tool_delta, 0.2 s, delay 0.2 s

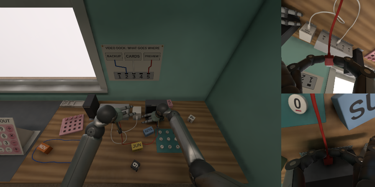R 112 769 483, -9 96 26, -100 -10 1, 3, tips 0 -12 129, 23 97 134, 0 9 130, -23 99 132. L -141 580 391, -1 85 52, -92 19 -33, 16, tips 0 20 129, 23 -103 128, 0 -14 131, -23 -103 128. Base. Head 0 44. Camera 1554, 0 70 72, 100 0 0

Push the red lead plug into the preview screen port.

R500500500500500500507t500494505i500504497m500508506r500501499 L500500500500500500485t500492496i500499499m500511494r500500500 B500500500 E500500
